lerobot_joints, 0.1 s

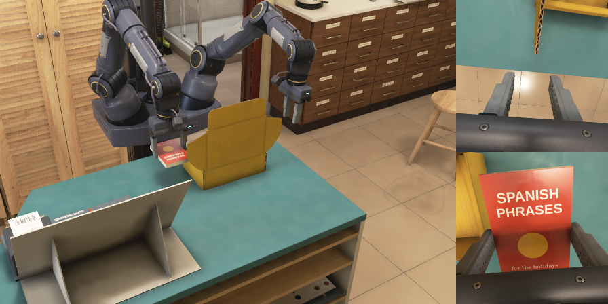R joints -36 37 -34 86 -1 64 6, 507 -148 1004, 1 -1 -100, 3 -100 1, 84. L joints 9 42 25 55 -34 90 -75, 589 245 1068, -1 -5 -100, -100 -6 1, 39. Torso joints 519. Base. Camera 1795 -643 1884, -74 40 -54, 47 88 2
{"right_j1.pos": -36.0, "right_j2.pos": 37.0, "right_j3.pos": -34.1, "right_j4.pos": 86.5, "right_j5.pos": -0.8, "right_j6.pos": 63.8, "right_j7.pos": 5.7, "right_grip.pos": 77, "left_j1.pos": 9.3, "left_j2.pos": 42.1, "left_j3.pos": 25.5, "left_j4.pos": 55.1, "left_j5.pos": -33.5, "left_j6.pos": 89.9, "left_j7.pos": -74.5, "left_grip.pos": 36, "t1.pos": 518.6, "forward.pos": 0.0, "left.pos": 0.0, "turn_left.pos": 0.0}

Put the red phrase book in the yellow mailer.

{"right_j1.pos": -39.8, "right_j2.pos": 40.0, "right_j3.pos": -32.5, "right_j4.pos": 85.1, "right_j5.pos": 0.6, "right_j6.pos": 64.3, "right_j7.pos": 11.5, "right_grip.pos": 69, "left_j1.pos": 9.3, "left_j2.pos": 42.1, "left_j3.pos": 25.5, "left_j4.pos": 55.1, "left_j5.pos": -33.5, "left_j6.pos": 89.9, "left_j7.pos": -74.5, "left_grip.pos": 36, "t1.pos": 518.6, "forward.pos": 0.0, "left.pos": 0.1, "turn_left.pos": 0.0}
